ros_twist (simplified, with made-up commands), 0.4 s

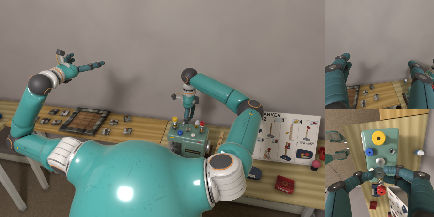R 535 -65 236, -1 -1 -100, 100 -6 -1, 17, tips 0 -20 129, 12 15 130, -12 14 130. L 416 341 567, 98 -17 -7, -17 -99 -2, 126, tips 0 75 145, 12 -74 147, -12 -74 147. Base. Camera -401 -199 985, 78 22 -59, 24 -97 -4

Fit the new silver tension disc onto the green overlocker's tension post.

right_twist: {linear: {x: 0.006, y: 0.000, z: -0.010}, angular: {x: 0.00, y: 0.00, z: 0.00}}
right_gripper: {position: 0.003}
right_thumb: {thumb_x: 0.000, thumb_y: 0.000, thumb_z: 0.000}
right_index: {index_x: 0.000, index_y: 0.000, index_z: 0.000}
right_middle: {middle_x: 0.000, middle_y: 0.000, middle_z: 0.000}
left_twist: {linear: {x: 0.000, y: 0.000, z: 0.000}, angular: {x: 0.00, y: 0.00, z: 0.00}}
left_gripper: {position: 0.126}
left_thumb: {thumb_x: 0.000, thumb_y: 0.000, thumb_z: 0.000}
left_index: {index_x: 0.000, index_y: 0.000, index_z: 0.000}
left_middle: {middle_x: 0.000, middle_y: 0.000, middle_z: 0.000}
cmd_vel: {linear: {x: 0.000, y: 0.000}, angular: {z: 0.000}}
